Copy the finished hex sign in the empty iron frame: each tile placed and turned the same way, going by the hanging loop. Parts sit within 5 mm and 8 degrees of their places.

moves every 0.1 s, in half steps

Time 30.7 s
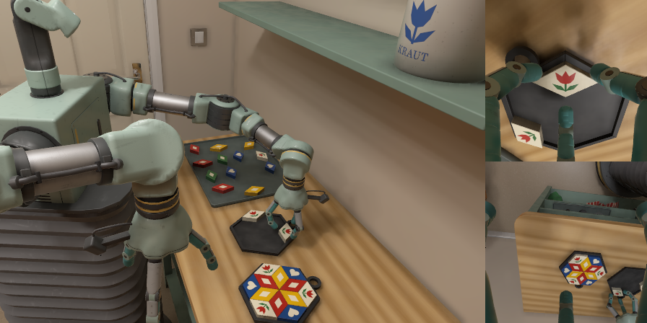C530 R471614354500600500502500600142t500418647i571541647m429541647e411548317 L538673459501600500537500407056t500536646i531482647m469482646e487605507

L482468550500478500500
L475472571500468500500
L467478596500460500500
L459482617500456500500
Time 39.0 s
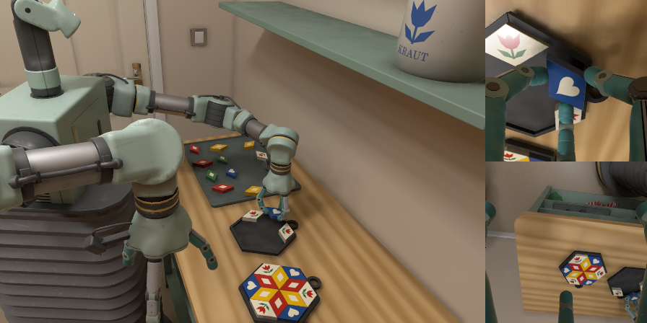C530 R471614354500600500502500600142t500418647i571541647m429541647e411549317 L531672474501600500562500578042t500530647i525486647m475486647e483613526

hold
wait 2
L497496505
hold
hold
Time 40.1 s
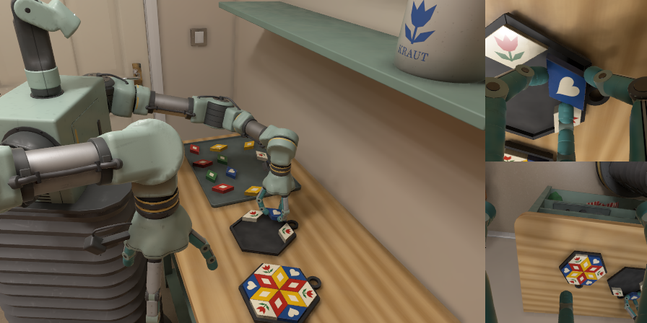C530 R471614354500600500502500600142t500418647i571541647m429541647e411549317 L531674475501600500562500579042t500530647i525486647m475486647e482614526

L499526502
L500518504
L501510505t500495499i497504499m503504499
Lt500498500i499501500m501502500
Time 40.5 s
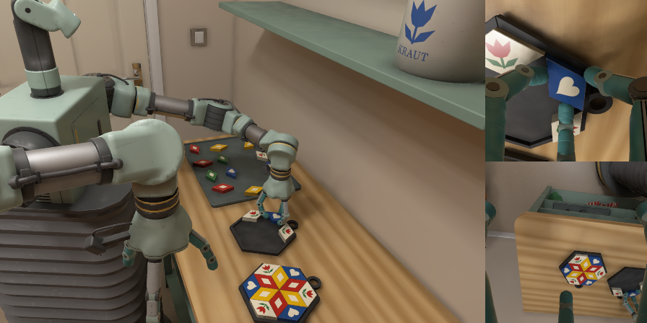C530 R471614354500600500502500600142t500418647i571541647m429541647e411549317 L532677475500600500562500579042t500530647i525486647m475486647e482616526

L500498504t500501500i501500500m499500500
Lt500502500i502499500m498499500
Lt500504500i503499500m497499500
Lt500504500i504498500m496498500
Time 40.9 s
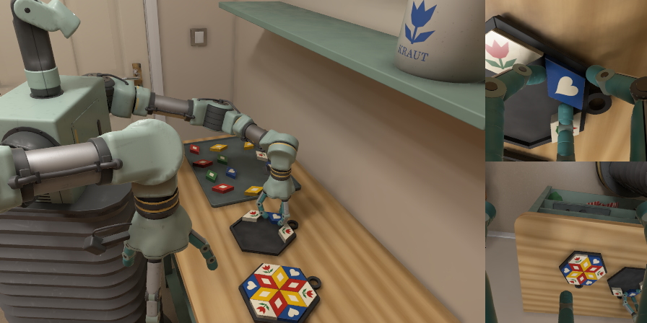C530 R471614354500600500502500600142t500418647i571541647m429541647e411549317 L532677475501600500562500579048t500533647i527484647m473484647e482616526

Lt500504500i505497500m495498500
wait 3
Li500500499
hold
hold
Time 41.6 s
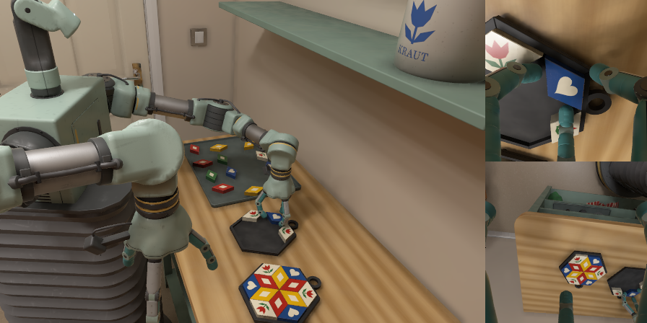C530 R471614354500600500502500600142t500418647i571541647m429541647e411549317 L532677475501600500562500579056t500536647i531482646m469482647e482616526

L499482502
L498466503
L493458512500502500500
L484462523500506500500
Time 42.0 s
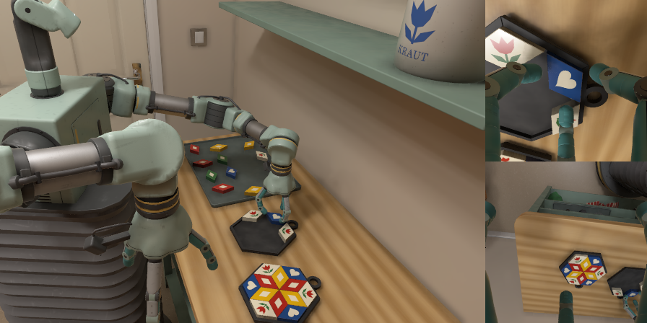C530 R471614354500600500502500600142t500418647i571541647m429541647e411549317 L532673476501600500562500578056t500536647i531482646m469482647e482614527

L474468545500512500500
L464472565500518500500
L450478589500522500500e466494589
L439484608500524500500
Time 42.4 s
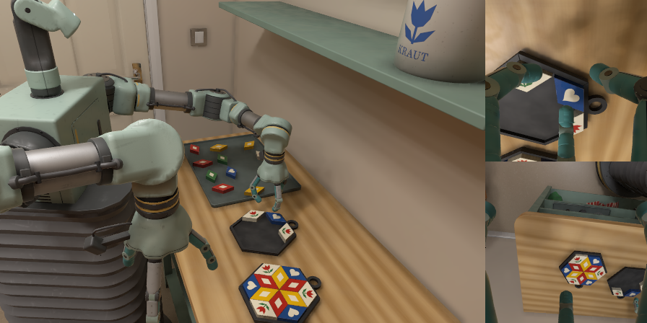C530 R471614354500600500502500600142t500418647i571541647m429541647e411549317 L526669486501600500569499572056t500536647i531482646m469482647e480611537

L432488620500524500500
L429492625500522500500
L429494625501522503500
L430496624501522503500
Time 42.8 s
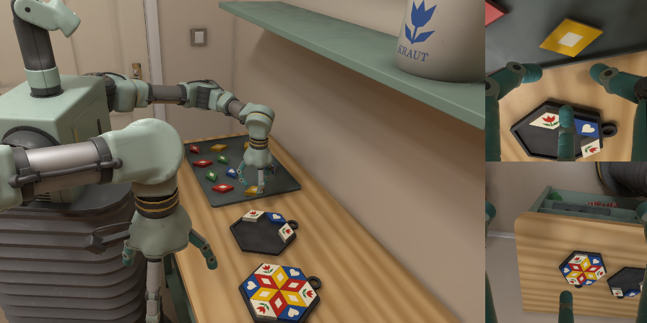C530 R471614354500600500502500600142t500418647i571541647m429541647e411549317 L516668506501600500578499563056t500536647i531482646m469482647e469611556

L432498625501524503500
L432500625500524500500
L431504626500524500500
L431506622500522500500
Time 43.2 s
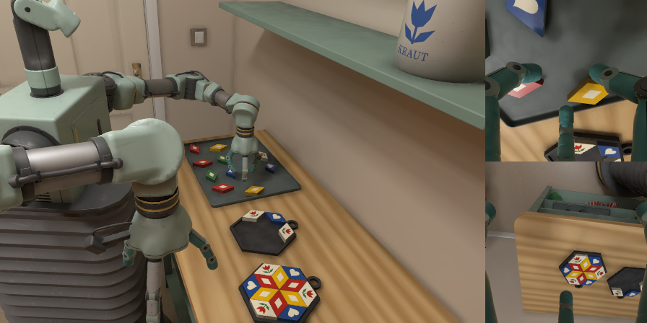C530 R471614354500600500502500600142t500418647i571541647m429541647e411549317 L505669525501600500585499552056t500536647i531482646m469482647e455608572

L437508612500522500500
L445512595500522500500
L459516571500520500500
L471516550502514501500
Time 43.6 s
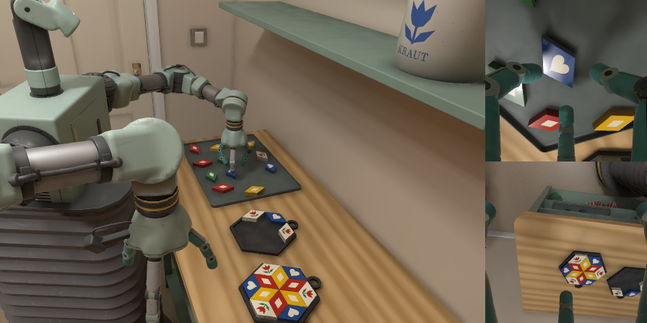C530 R471614354500600500502500600142t500418647i571541647m429541647e411549317 L497671540501600500591499542056t500536647i531482646m469482647e441606582

L484512528502508501500
hold
L496500502500502500500
L497498501
hold
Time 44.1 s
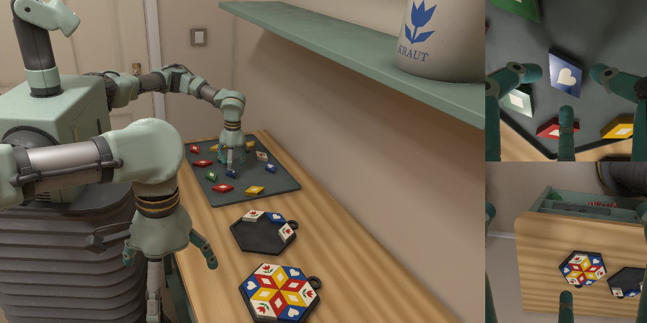C530 R471614354500600500502500600142t500418647i571541647m429541647e411548317 L496672543500600500592500539056t500536647i531482646m469482647e439606584

hold
L497510498
L498524496500502500500
L498534496
L498534496
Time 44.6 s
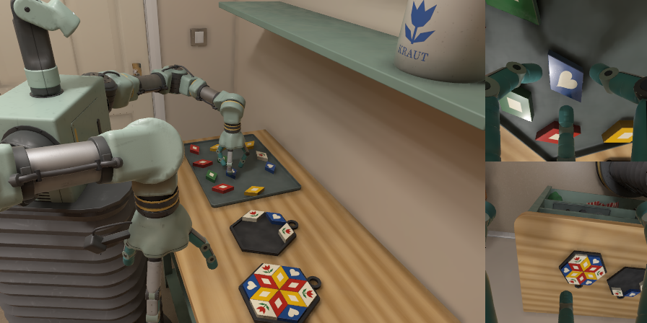C530 R471614354500600500502500600142t500418647i571541647m429541647e411548317 L496675542500600500592500539056t500536647i531482646m469482647e439607583

L498524499
L498512499
hold
Lt500495500i497502501m505502500
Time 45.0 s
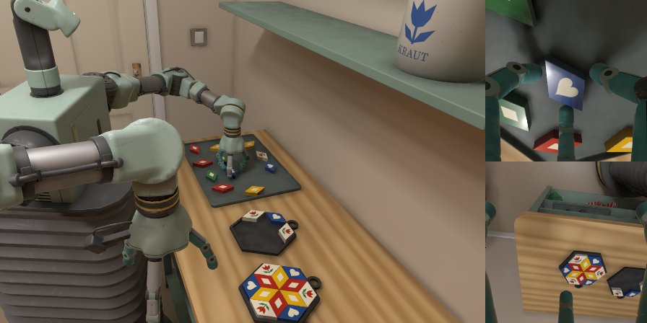C530 R471614354500600500502500600142t500418647i571541647m429541647e411548317 L496679542500600500592500538056t500536647i531482646m469482647e439609583

Lt500487500i490506501m511506500
Li490506500
Lt500494500i495503500m505503500
Lt500496498i496503498m504503498
